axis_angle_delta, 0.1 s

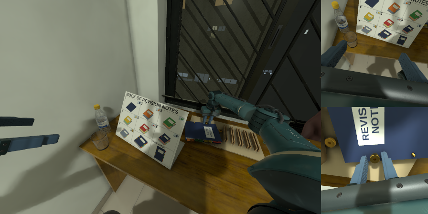R 517 -551 804, 1 0 -100, 38 93 0, 29. L 403 175 1113, 54 -56 -63, -75 -67 -5, 110. Base. Camera 112 -34 1306, 77 -32 -55, -38 -93 0

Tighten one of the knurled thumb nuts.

right position: 0.0 0.0 0.0; rotation: -0.01 0.00 1.00 27.5
left position: 0.0 0.0 0.0
base: 0.0 0.0 0.0
